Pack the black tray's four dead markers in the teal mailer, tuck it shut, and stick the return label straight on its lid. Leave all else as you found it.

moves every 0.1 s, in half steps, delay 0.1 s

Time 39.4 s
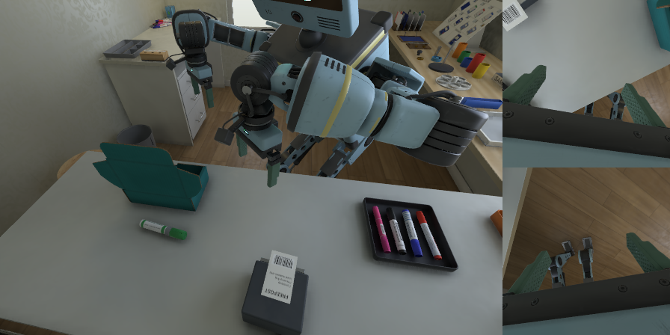C546 R454607447499600499445500583110e444566522 L501598346499600500445500583110e575558329

hold
B500499501
B501497504
B503493508
B504490512
B505487516
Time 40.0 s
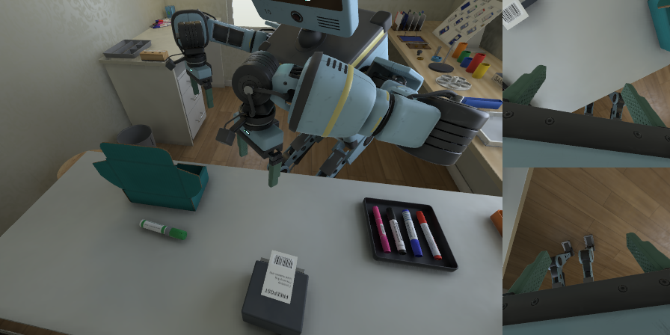C546 R452607446499600499443500582110e440566521 L502598346499600500443500582110e576558330

B506483519
B507480523
B508478526
B509476529
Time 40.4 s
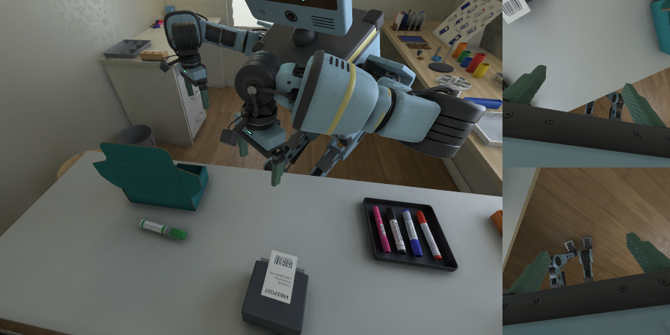C546 R447607443499600499437500578110e430566517 L503598347499600500437500578110e578558336

B510473532
B511471535
B512469537
B513467540
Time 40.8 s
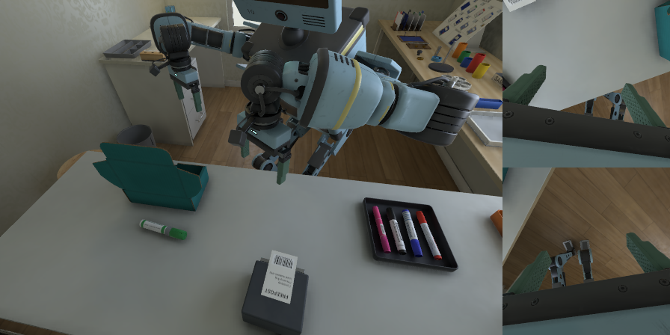C546 R440607438500600499431500572110e415566509 L505598347499600500430500572110e581558344

B513465542
B514464543
B514463543
B515463544
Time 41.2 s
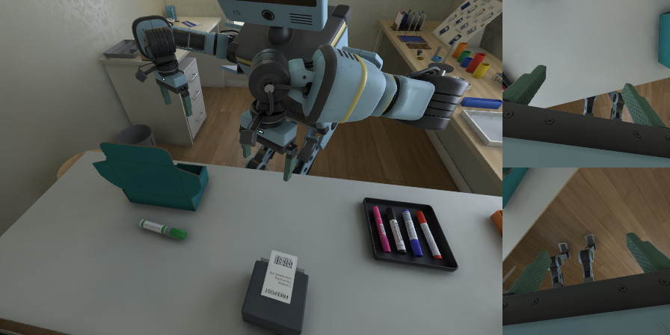C546 R430607428500600499421500561110e397566497 L508598349499600500421500561110e583558356

B515463545
B515462546
B514462545
B514463544
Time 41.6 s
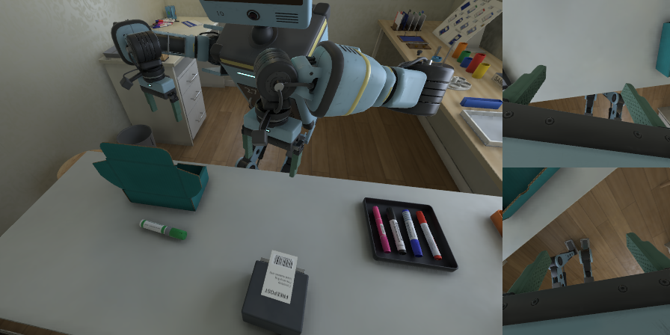C546 R423607418500600499413500549110e380566481 L511598350499600500413500549110e584558368

B514464543
B514465543
B514466541
B513467539
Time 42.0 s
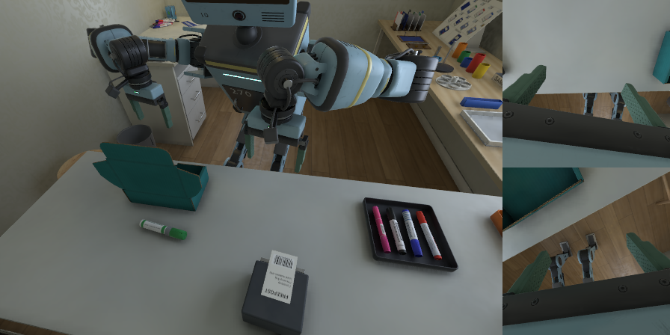C546 R417607408500600499407500538110e366566464 L513598352499600499407500537110e584558379

B511469537
B510471534
B510474531
B509476528
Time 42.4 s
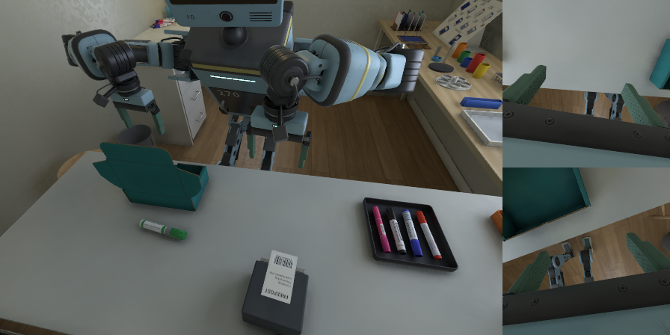C546 R413607399500600499404500527110e356566450 L514598354500600499404500527110e582558388

B508479526
B507482522
B506485518
B504487515
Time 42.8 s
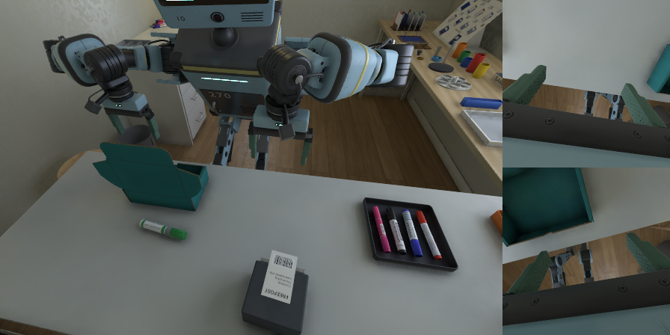C546 R411607393500600499402500521110e351566440 L516598355500600499402500520110e580558394

B503490511
B502494507
hold
hold
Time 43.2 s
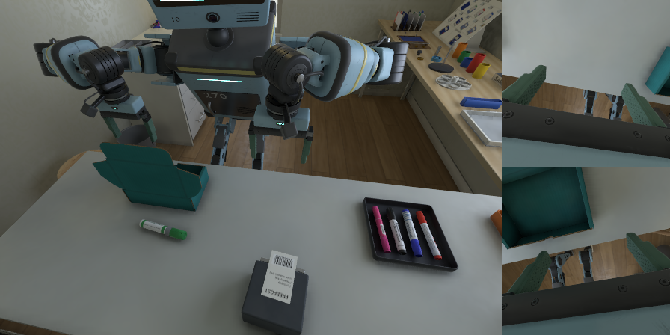C546 R410607391500600499402501518110e349566436 L516598355500600499402500518110e580558396

hold
hold
hold
R486494495497488498460 L520504497500500500460
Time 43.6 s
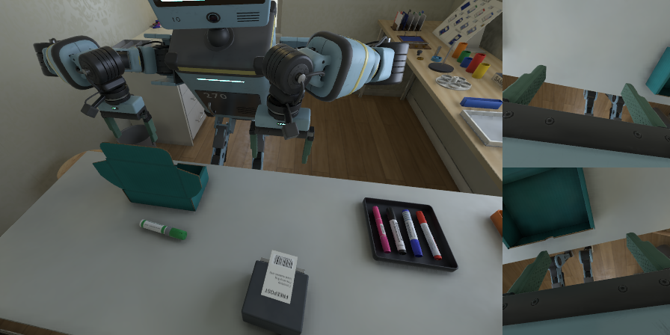C546 R410607391500600499402500518110e349566436 L516598355500600499402500518110e580558396

R474488491494476495460 L541508496
R468486489492470494460 L564512491
R467486487492468494460 L584514488
R465486486492468494460 L597518488e555520537
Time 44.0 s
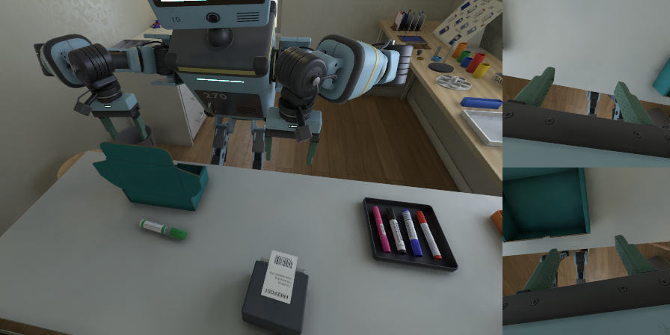C546 R405605389504600494400504500066e345568441 L527600354500600499402500518073e588563400

R465486486491468496472 L600518488
R465486486491468496500 L600518488500498500500
R467486487490468497500 L600520488
R465484486490468497500 L601518486
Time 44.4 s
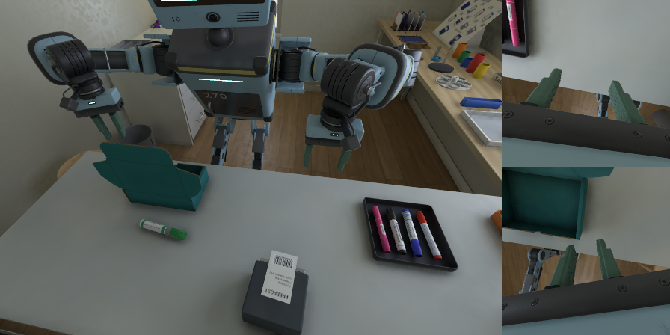C546 R397602386510599489403507475030e342570446 L549604351499600500402499517070e599568409

R464484488490468497500 L601518486
R464484488488468496500 L598518486e527514531
R465486486487468498500e490502523 L600518488e526510532
R465486486488468499500 L601518486
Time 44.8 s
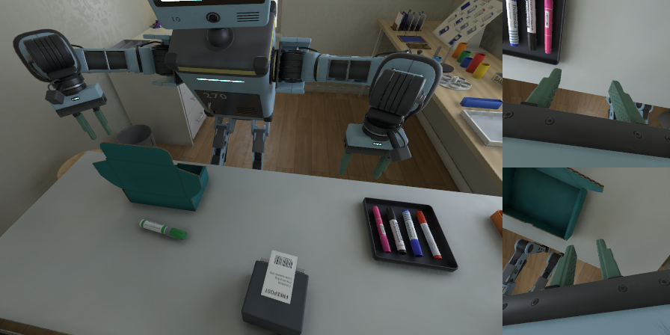C546 R389598383516597484413506452030e339572451 L571608349500600500402500517070e606572416

R467484487487470500500 L601520486
R468486489488472499500 L601520486
R473488489488476499500 L598518486
R485494494493486500500 L594516488500498500500
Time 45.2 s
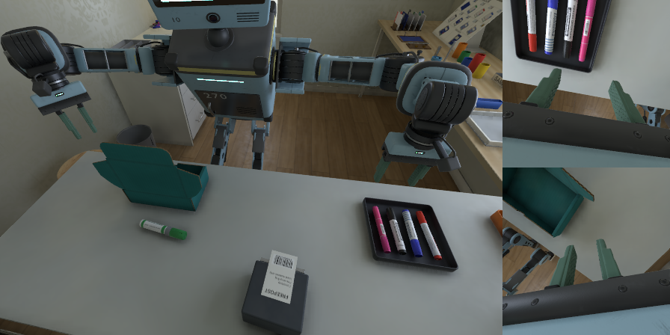C546 R382595380521596479426502433030e337573454 L594613346500600500402500517070e609575420

L587516488
R500500500 L568514489
L545508494e498496496
L521504498e500494497
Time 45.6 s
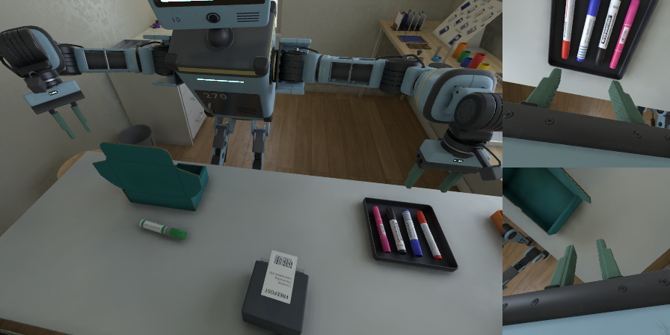C546 R381594380522595478428500430030e337573455 L611616344499600500401499516070e609576419

L506500499e500498500
Le500500500
hold
hold
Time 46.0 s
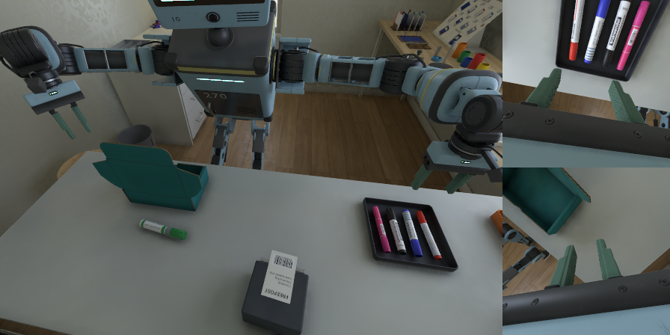C546 R381594380522595478428500430030e337573455 L613616344500600500401500517070e609576420

L499514484
L500534470
L501556453
L502570441
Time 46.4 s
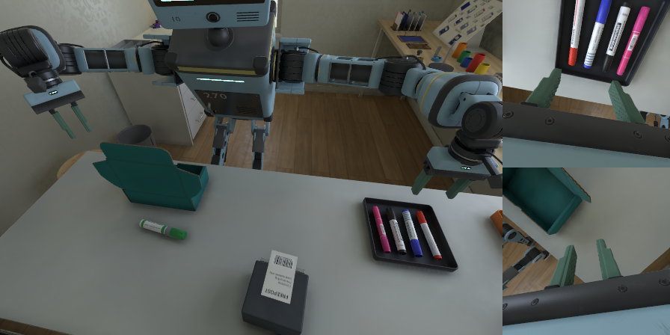C546 R381594380521595478428500430030e337573455 L613621340500600500401500516070e605577414

L500578450
L501580468
L501568486
L501552496e497510498
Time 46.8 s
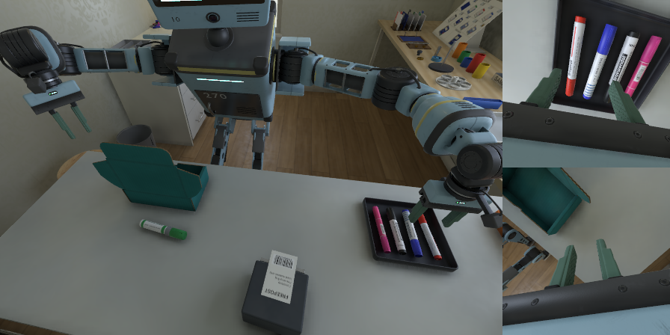C546 R381594380521595478428500430030e337573455 L613638331500600501401500517070e599582406

L500540500e500506500
L500530500500502500460
L500520500500502500460
L500508500498500499460
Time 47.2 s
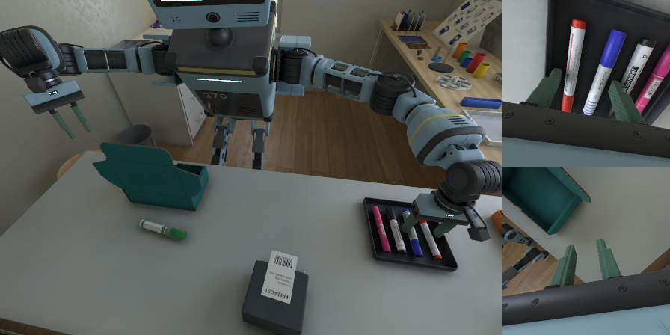C546 R381594380521595478428500430030e337573455 L613647330500600500402500518051e599584405

L500502500500498500460
L500500500500500500463
hold
L500500500500500500500
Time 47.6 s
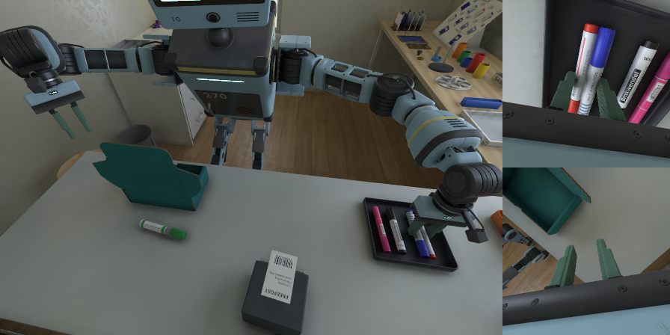C546 R381594380522595478428500430030e337573455 L613647330500600500402500518033e599584406

L500500500
hold
hold
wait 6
L500480500
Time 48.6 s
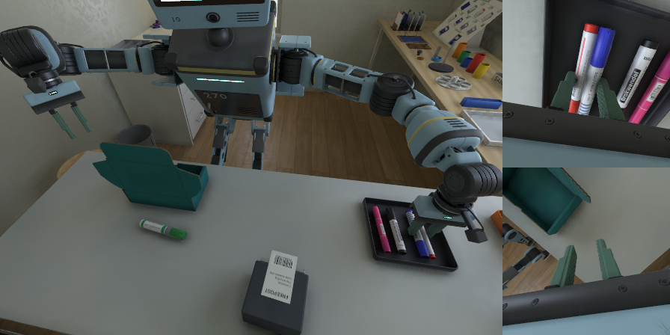C546 R381594380522595478428500430030e337573455 L613647330500600500402500517033e599584406

L500456500
L497428500
L493408502500502500500
L484400505500504500500
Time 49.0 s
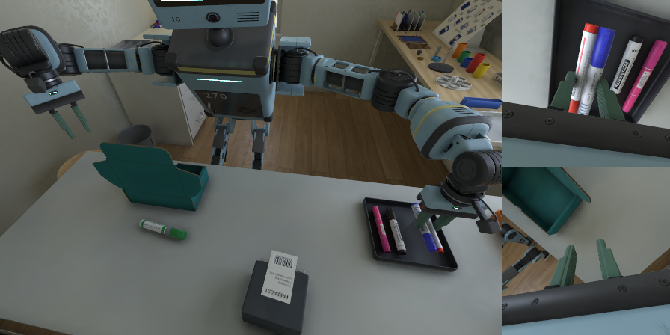C546 R381594380522595478428500430030e337573455 L612630331500600500402500518033e599579407

L468400509500508500500
L452406514500514500500e503460512
L438416516497516500500
L427426520497518500500
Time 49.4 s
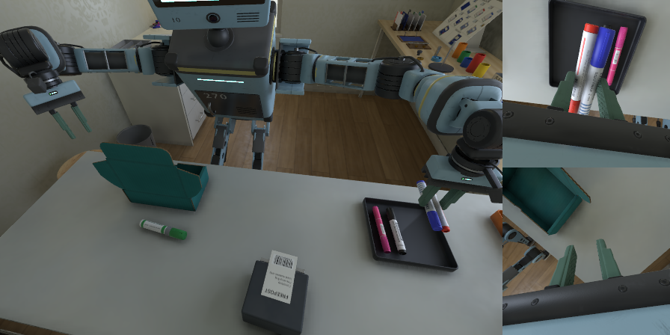C546 R381595380522595478428500430030e337574454 L602612333500600498404500527033e600571409

L419434521497522500500
L412446521497524500500
L405458523497524500500
L401472525497526500500e496484499
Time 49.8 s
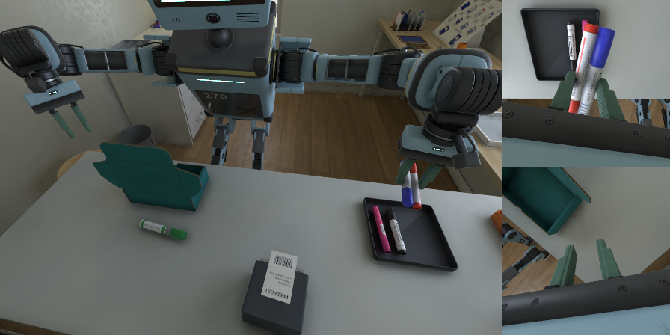C546 R381594380522595478428500430030e337573454 L583599338500600496410502543033e601568411

L399482527497528500500e494486498
L397492527497528500500e490490493
L395498526497526500500e487494488
L395500526497526500500e482490484
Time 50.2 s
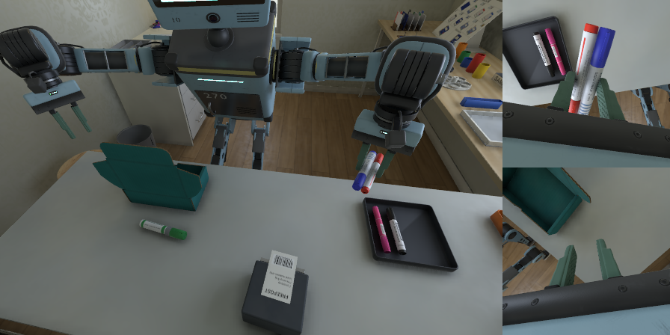C546 R381594380521595478428500430030e337573454 L557597344499600492422504563033e599566409

L397502527497528500500e477488480
L397500527496528499500e471486475
L397500527496526499500e466488472
L397502527496526499500e460484470
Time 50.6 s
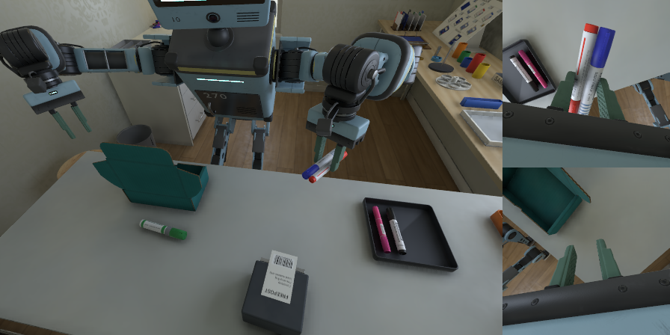C546 R381594380521595478428500430030e337573454 L537597349499599490435507576033e592563404

L397502527497528498500e453478469
L395500526497528498500
L395500526496526499500
L397500527496526499500
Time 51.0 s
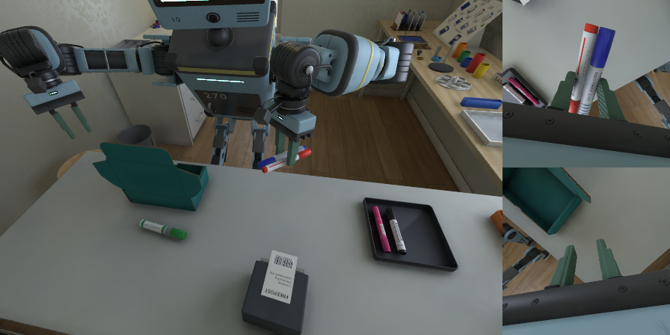C546 R381594380521595478428500430030e337573454 L511597355498599487454511588033e581558396

L398500526495528496500e432478471
L398500526495528496500
L397504527497526498500
L398510526497526498500
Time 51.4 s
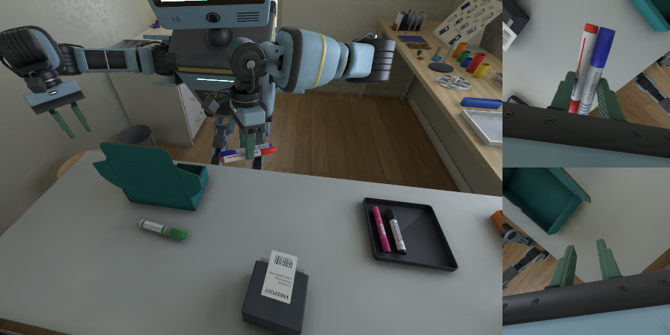C546 R381594380521595478428500430030e337573454 L488598361498599484474515595033e564555390

L398514526494528498500e416488482
L398520526494526498500
L401526525495526496500
L402534524495526496500
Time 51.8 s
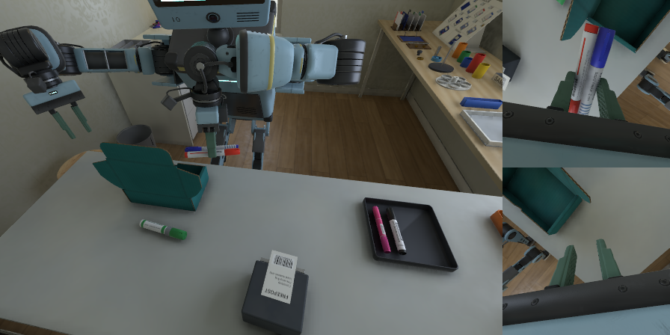C546 R381594380521595478428500430030e337573454 L468602365497598481492518598033e545554385

L405538523495524496500e411508495
L409542524495522496500e414510500
L419542521495522496500e425514503
L438538516497516498500
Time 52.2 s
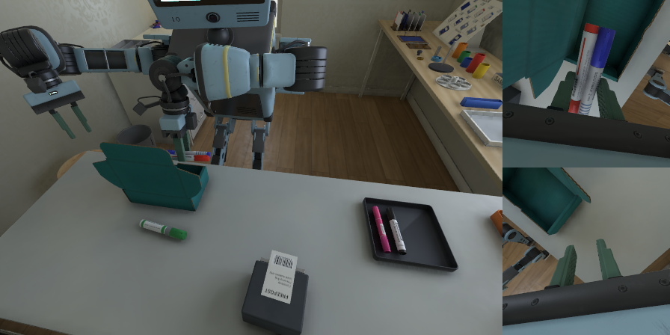C546 R381595380521595478428500430030e337573454 L447611370497598479510522597033e526557385

L460526510498510499500
L481512506
L494502501499502502500
L500500500
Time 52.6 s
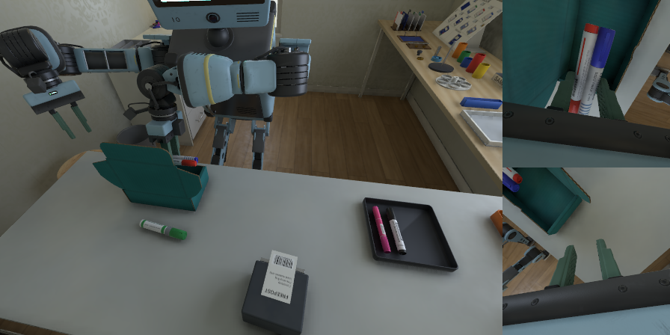C546 R381594380521595478428500430030e337573454 L442614371496597478515523596033e520559385

hold
hold
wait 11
L488518499
L474538495
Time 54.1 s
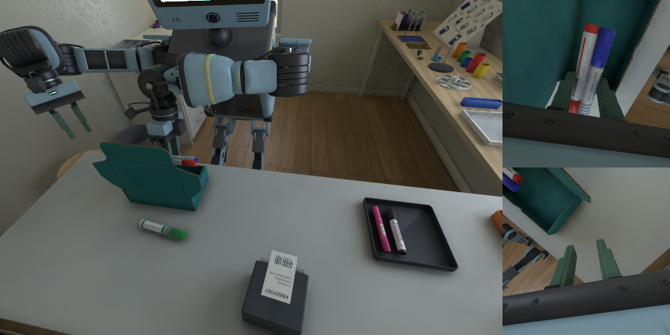C546 R381594380521595478428500430030e337573454 L442615371496597477515523596033e520560385

L458560493500502500500
L449574491
L460584487e455544503
L474582485
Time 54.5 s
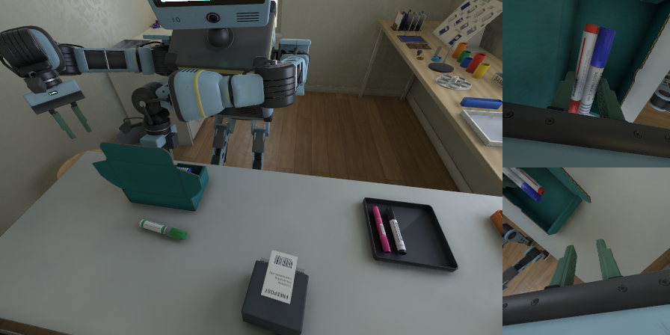C546 R381594380521595478428500430030e337573454 L432629370497597478516522596033e510569385

L485568486
L494552488
L499538492
L500528493
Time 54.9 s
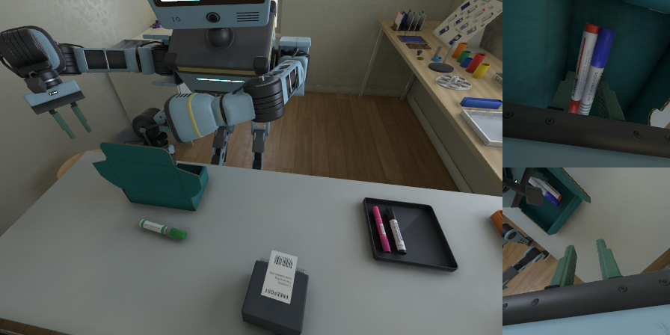C546 R381594380521595478428500430030e337573455 L430643367496597478516523596033e507577385

L501514496
hold
L500500500
hold
hold
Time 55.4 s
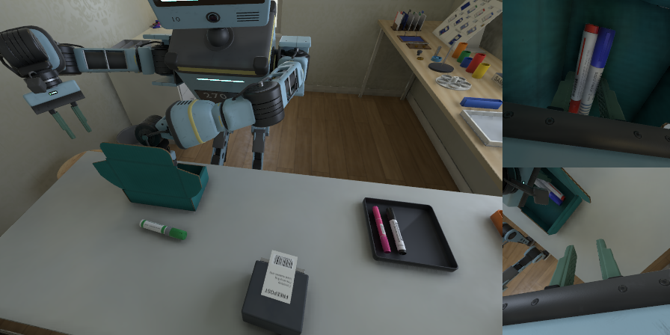C546 R381594380522595478428500430030e337573455 L430646366496597478516523596033e507578385

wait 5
L500500500500500500512
hold
hold
hold
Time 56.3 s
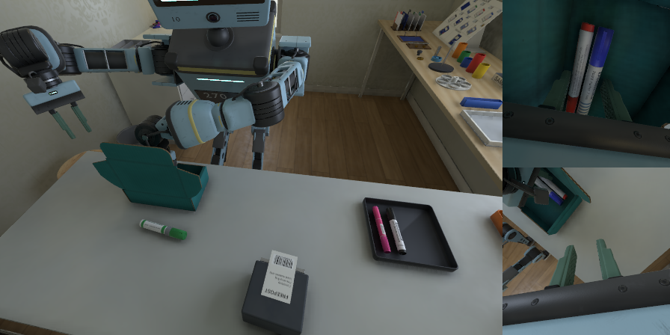C546 R381594380522595478428500430030e337573455 L430646366496597478516523596045e507578385

L499496502
L501480506
L503460510
L503438512e508458503
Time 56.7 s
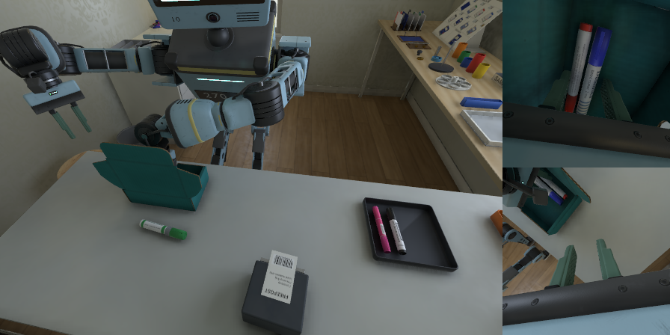C546 R381594380522595478428500430030e337573455 L430642367496597478516523596045e508575385

L504422518500500500525e508450506
L513410522501498498500e518446506
L528408526503494500500e528446503
L554418528503488502500e552448497
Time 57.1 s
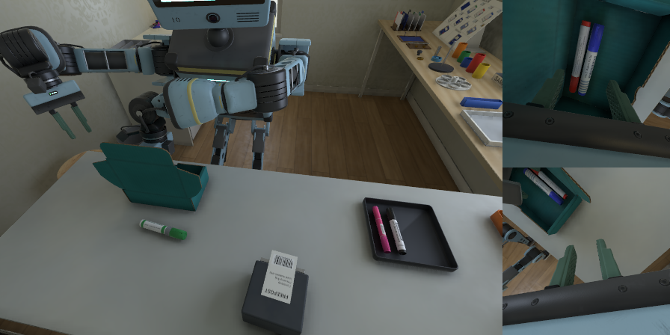C546 R381594380522595478428500430030e337573455 L432625371496597478515522596070e512564386

L577434531503482502500
L591446529505478504500
L598454526505476504500
L601464519505474504500e597476501
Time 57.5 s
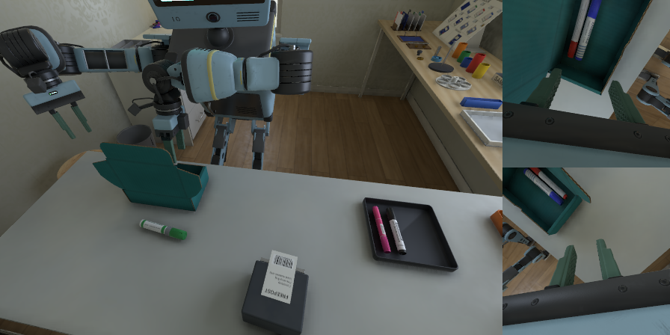C546 R381594380522595478428500430030e337573455 L449611378496598480500520598070e531555385

L604472511506472505500e604482506
L609480502508470503500e606492510
L610488493508470503500e608502514
L609496485506470502500e607510518
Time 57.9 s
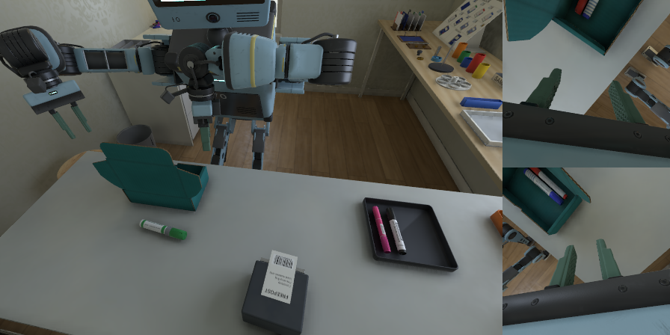C546 R381594380522595478428500430030e337573455 L472605380497598483479516596070e554553387

L610500480506470502500e605516524
L608502479506470502500e603520530
L607500481505470504500e598524536
L609500482505470504500e592522544
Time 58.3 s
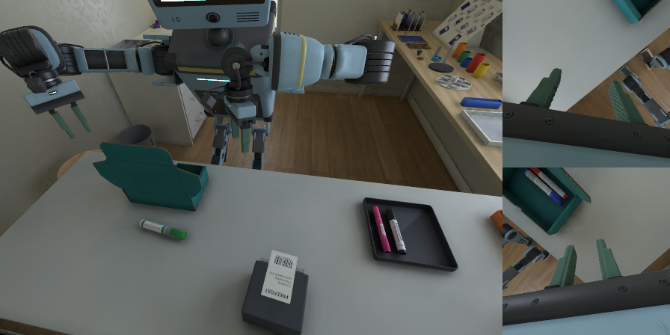C546 R381594380522595478428500430030e337573455 L497605376497599486457511590070e577558394

L609500482506470502500
L607500481506470502500
L606500480504470501500
L608500479504470501500
